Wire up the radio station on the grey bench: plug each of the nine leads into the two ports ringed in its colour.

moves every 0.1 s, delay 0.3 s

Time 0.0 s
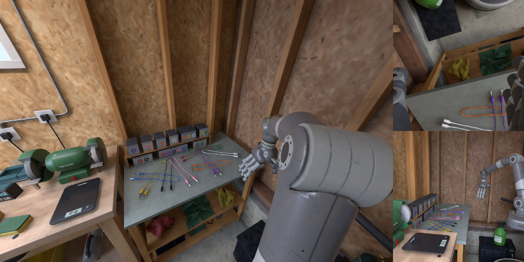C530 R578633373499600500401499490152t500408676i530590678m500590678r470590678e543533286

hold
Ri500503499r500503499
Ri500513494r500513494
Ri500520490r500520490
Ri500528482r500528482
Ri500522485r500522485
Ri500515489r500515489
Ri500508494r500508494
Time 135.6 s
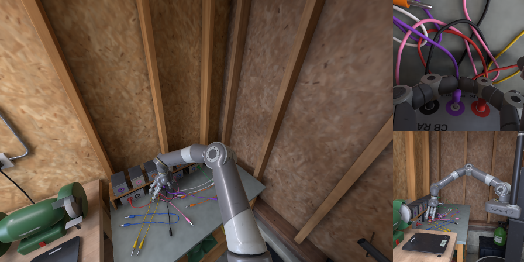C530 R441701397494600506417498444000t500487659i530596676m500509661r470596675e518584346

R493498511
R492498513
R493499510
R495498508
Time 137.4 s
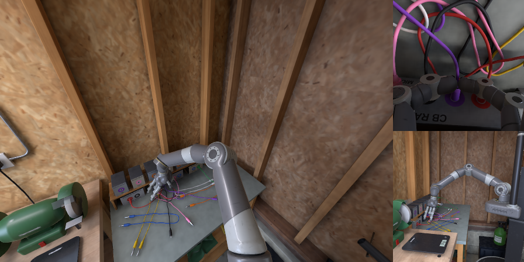C530 R438701401489599512420499440001t500485658i530609669m500510659r470607670e518584347

Rt500495501m500501501
R502499498r500502498
R506492492
R514486487499497500500t500500501m500499500
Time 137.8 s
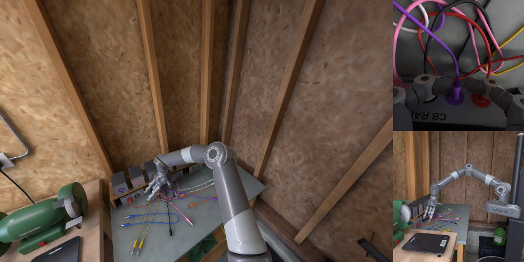C530 R438700401489599512420499440017t500479657i530625657m500519660r470623659e518584347

R526487490499488500500t500502500r500503497
R537493495498479500500t500503500
R545498499497473499500e543502501
R547500500497471499500e543506501
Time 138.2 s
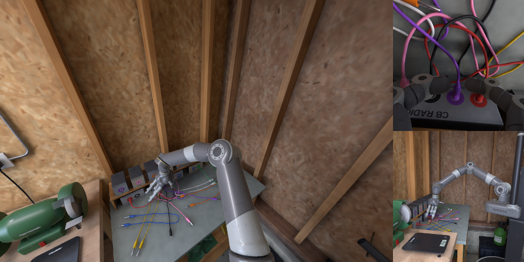C530 R441697398489599512421499438019t500476658i530625657m500519661r470622659e522580345

R547501500497470498500e539506499
R547502500498470498500
R547502501498470498500
R547501501498470497500
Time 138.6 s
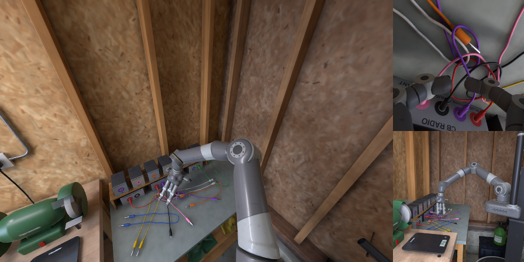C530 R460695397487599504450497413016t500479658i530625657m500518660r470622659e540579344

R546501500498471497500
R542501500498474497500
R533501500499479497500
R522501501500485498500
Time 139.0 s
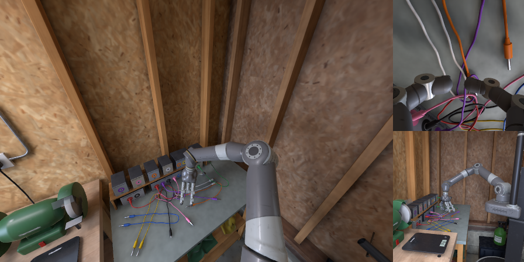C530 R484696397490599495501495400016t500479658i530625657m500518660r470622659e554580342

R510500500
hold
hold
hold
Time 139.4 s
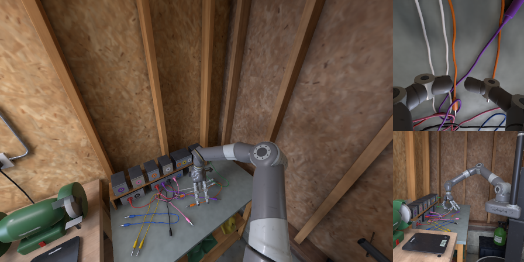C530 R496696397494600492528494404016t500479658i530625657m500518660r470622659e561580340

hold
R500513497503500501500m500499499r500502498e505505501
R499525494505500501500t500503499i500498501m500494497r500501499e508508501
R499526494505501501500t500502500i500500499m500499500r500502498
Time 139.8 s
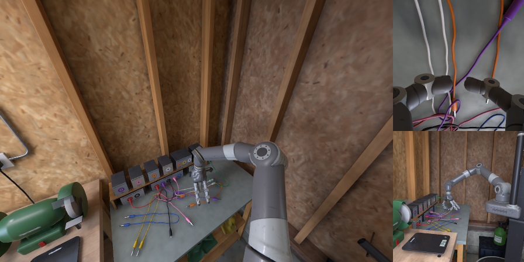C530 R497696396495600492529494404016t500479658i530625657m500518660r470622659e561580340

R499522497504501501500t500504498i500498502m500493497r500501499
R500517498t500501500i500502499m500502501r500505496
R500512499
R500506500t500499501r500504496
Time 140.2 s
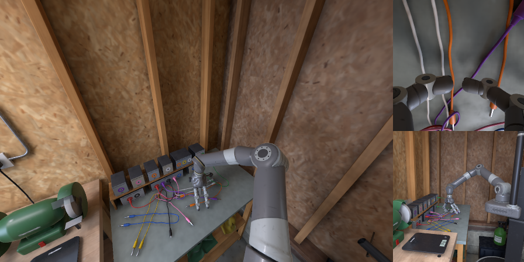C530 R496705395494600498528500404011t500481658i530623658m500515659r470621660e562582340

Ri500502498r500501499
Rt500502502i500500499m500497501
Rt500503502m500496501
hold
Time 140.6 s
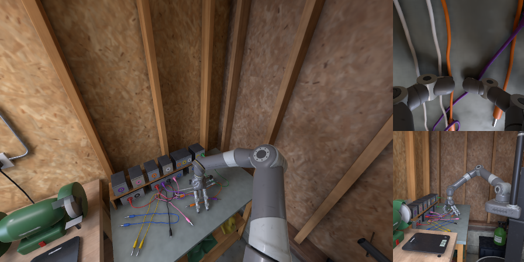C530 R496709395493600500528501404010t500483656i530624657m500516659r470625657e562584342

Rt500498501m500495500
Rm500495500
Rm500495500
Rm500495500
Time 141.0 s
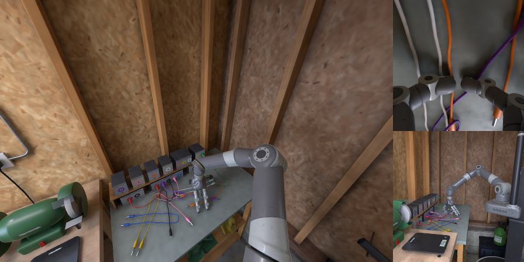C530 R496709395493600500528501404006t500484657i530622659m500513660r470625657e562584342

Rm500495500
Ri500503497m500495500
Rt500502500i500502498m500495497r500498502
R501502500t500507498i500499501m500489493r500494505
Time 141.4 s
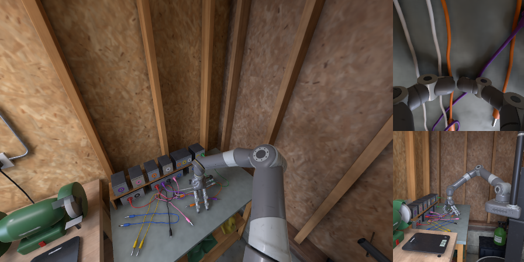C530 R496709395494600499528501404001t500483656i530622660m500508660r470625657e562584342

R505501501498501500500t500512495i500495504m500483487r500493506
R509499502495503499500t500513494i500492507m500483487r500493506
R513497505493505499500t500512495i500491507m500483488r500492506
R516497506493506499500i500494505m500482488r500492506
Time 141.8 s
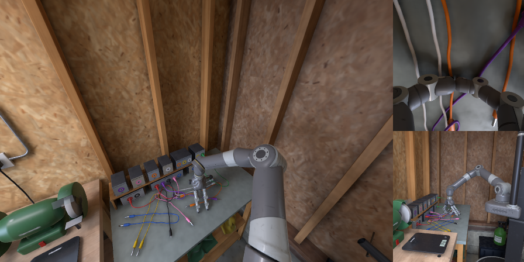C530 R497709395494600498528500404000t500485656i530621660m500503659r470621660e562584342

R519498507495507499500i500495503r500492506
R521499508497508499500m500481487r500492505
R522499508497509499500t500511494i500498501r500493504
R522500506497509500500t500509495i500500499m500486489r500495503
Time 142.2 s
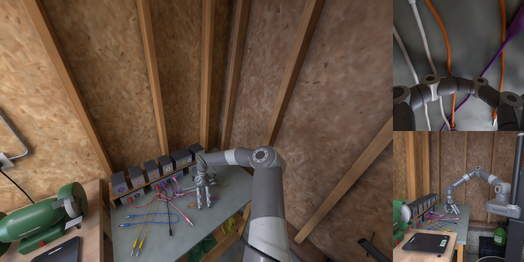C530 R503708396495599489520490402000t500487656i530612668m500503659r470612667e563587343

R521501504498508500500t500505497i500498501m500492493r500492505
R521501503499508499500t500501499i500497502m500498497r500492505e512503496
R519501502499507500500i500503498m500495497r500493504
R516503502499505500500t500506497i500510494m500487492r500503498
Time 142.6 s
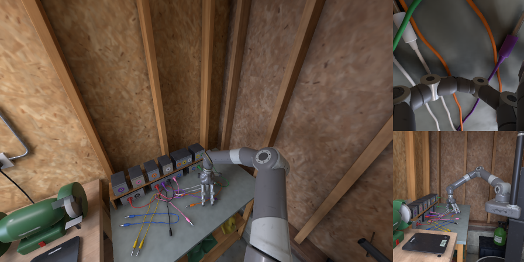C530 R513708399494599485506485401000t500487656i530602674m500504659r470605672e566588342

R509502501t500511494m500480487
R503501500r500504497
Rr500500499
Ri500501499r500498501
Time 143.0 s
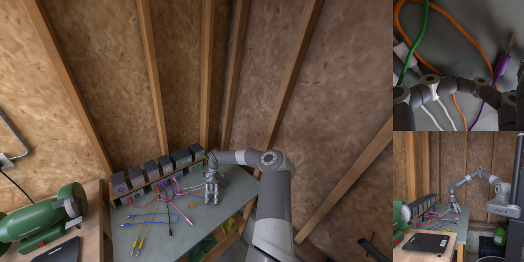C530 R520709400493598484497484401000t500487656i530602674m500504659r470600675e570589341

Rt500511495m500481488r500497501
Rt500507497i500504497m500489492r500504498
Rt500499500i500510492m500503498r500516490
R500501500t500493502i500511491m500513501
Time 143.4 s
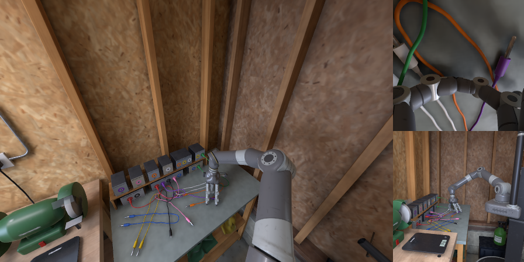C530 R520709400493598484497484401000t500487655i530608670m500504659r470601673e571589340

Rt500492502i500512491m500514501r500516489
Rt500491503i500510492r500511491
Rt500491503r500508493
Rt500492503
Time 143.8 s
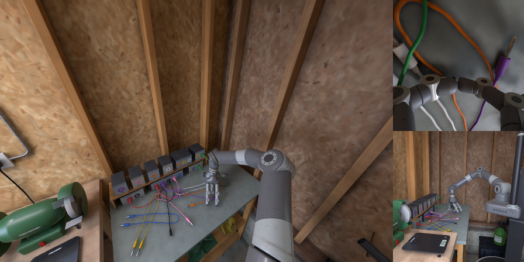C530 R520709400493598484497484401000t500486655i530615665m500508659r470613667e571589340

R500500501t500492504
R499491501
R496482500500499500500t500494504
R486481499501496500500t500499501
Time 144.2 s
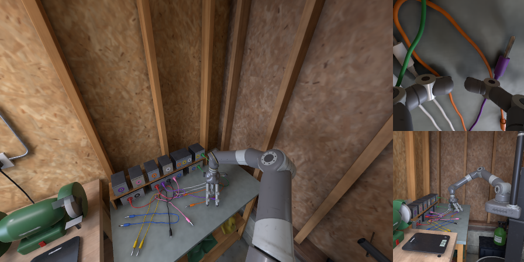C530 R520708400493598484497484401015t500480656i530624657m500519660r470624658e571589340

R475486498502493500500t500503499
R469493497502492500500t500504498
R468496497501492500500
R472497498501492501500
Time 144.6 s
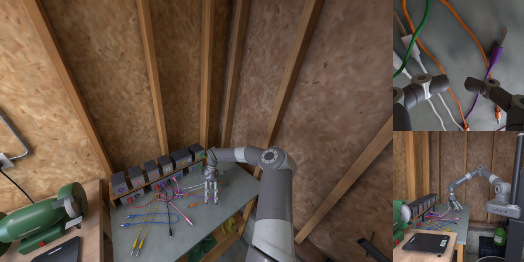C530 R516702400494599485502485401021t500475660i530624657m500519660r470624657e569585339

R478498499501494501500
R489499499501497500500t500501500
R497500499
hold
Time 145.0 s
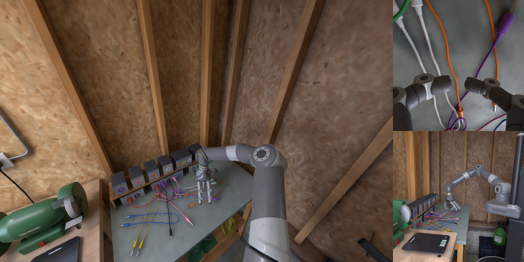C530 R503700399495599487514487402017t500478658i530624657m500519660r470624657e562584341

hold
R500509498499496500500
R500518497499493500500e502514506
R501519498499495500500
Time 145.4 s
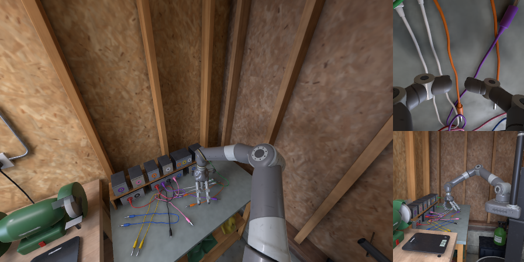C530 R501700399495599487515488402017t500479658i530624657m500519660r470624657e560583342

R501515499
R500511499500499500500
R499508499
R500505500
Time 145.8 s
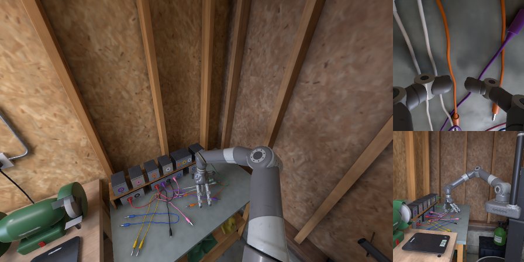C530 R502707398496599485522486403017t500479658i530624657m500519660r470624657e561588344

R500504499
hold
Rt500503501m500496500
Rm500495500
R500503498499500500500t500504501m500495500
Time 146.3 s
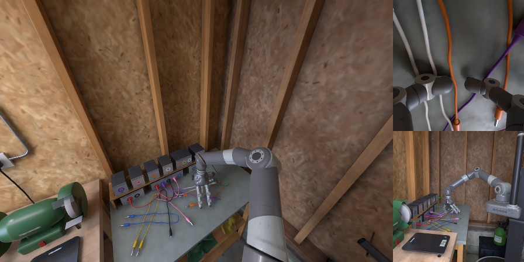C530 R502709398496599486523487403016t500480657i530624657m500519660r470624657e561590345

Rt500499501m500495500
Rt500498501m500495500
Rm500495500
Rm500495500
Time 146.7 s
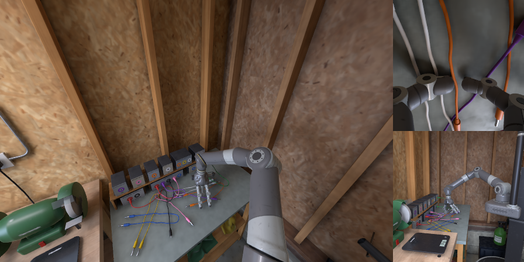C530 R501709398496599487523488403009t500482657i530624657m500514660r470624657e561590345

Rm500495500
Rm500495500
Rm500495500
Rt500504500i500498501m500495497r500499501
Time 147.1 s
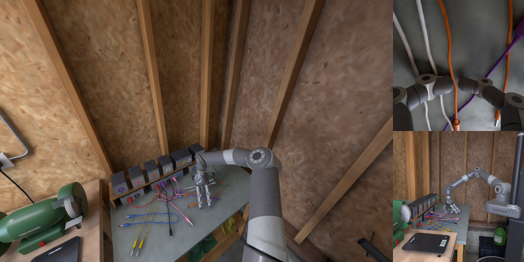C530 R501709398496599486523488403005t500481657i530624657m500509660r470624657e561590345

Rt500509497i500494505m500489492r500493506
R501502499t500514495i500493506m500484488
R504499500496502499500t500514494i500492506m500483488r500492506
R509495501493504498500i500492506m500482487r500492506e502509503
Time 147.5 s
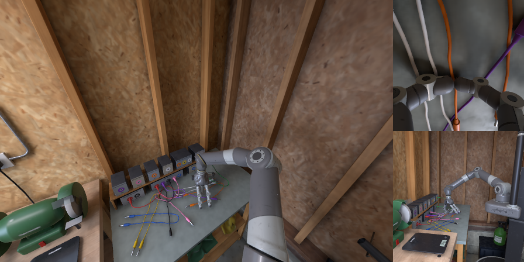C530 R501709398496599486523488403000t500482657i530623658m500503659r470624658e561590345

R515495503493506499500t500514493i500492506m500481486r500492506e508511502
R519496505495507500500i500492505m500480486r500492505e511510500
R521498506498508500500i500492505r500492505e512506498
R522500506499509499500t500514492i500492505m500479485r500492505e512503496
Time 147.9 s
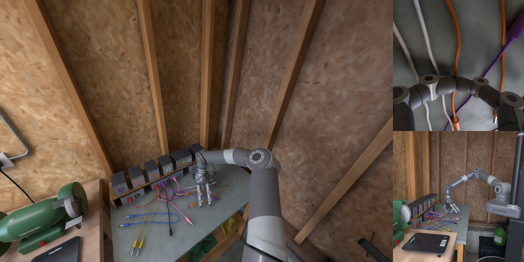C530 R504708398497598480519481404000t500485658i530614665m500504660r470614665e561591345

R522501504500509500500i500492505r500492505
R521502502501509500500i500492505r500492505
R518504501502507500500i500493504r500494503
R514505500502504500500
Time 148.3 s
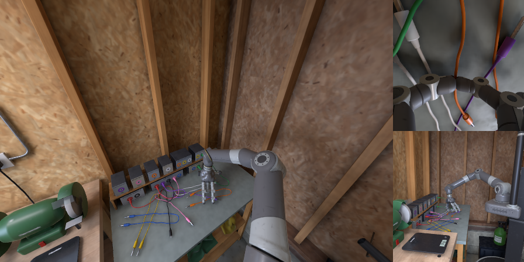C530 R513707401494597478506478403000t500485658i530605671m500504661r470605671e566594344

R508504500501502500500i500498501
Rr500498501
Ri500499500r500497501
hold
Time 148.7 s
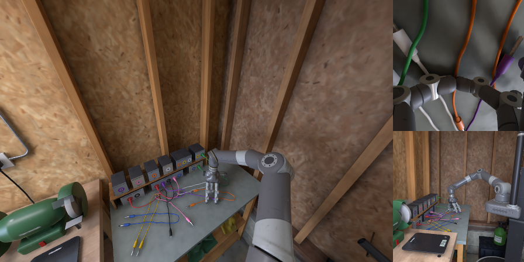C530 R520708401492598481498481402000t500485658i530598676m500504661r470598675e572594342

Rr500499500
Rt500509494i500508496m500487490r500508496
Rt500501497i500517490m500502496r500517491
Rt500494499i500522486m500513499r500527483
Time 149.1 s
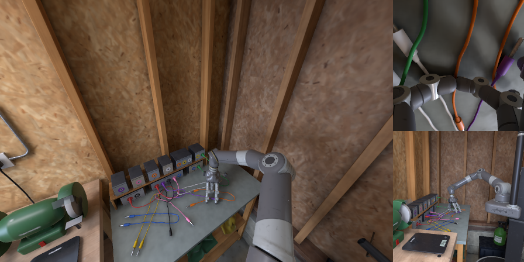C530 R520708401492598482497481402000t500486658i530596676m500504661r470595676e573593341

Rt500493500i500520486m500515500r500523484
Rt500492501i500514489m500513501r500513490
Rt500492502m500506500r500506495
Rt500493502i500504497m500501500
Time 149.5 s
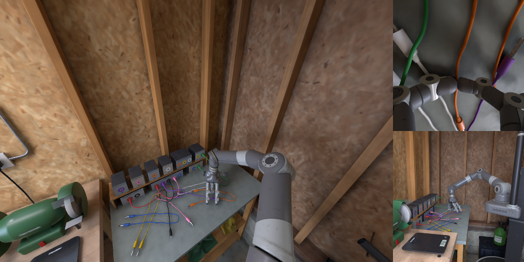C530 R520708401492598481497481402002t500485656i530614666m500510659r470615665e573593341

Rt500493502
Rt500494503
Rt500494503
hold
